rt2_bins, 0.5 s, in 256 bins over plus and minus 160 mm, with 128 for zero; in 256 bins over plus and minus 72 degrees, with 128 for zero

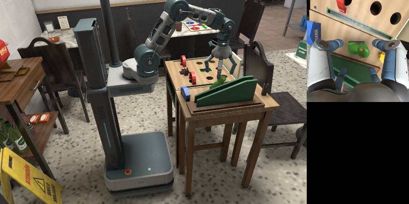R 547 -82 145, 0 1 -100, 92 -40 -1, 113, tips 0 -66 157, 66 0 158, 0 66 158, -66 0 158. Base. Camera 71 -1176 761, 6 81 -58, 99 -12 -6

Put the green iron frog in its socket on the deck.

0 129 125 122 128 128 127 74 128 128 128 128 128 128 128 128 128 128 128 128 128 128 128
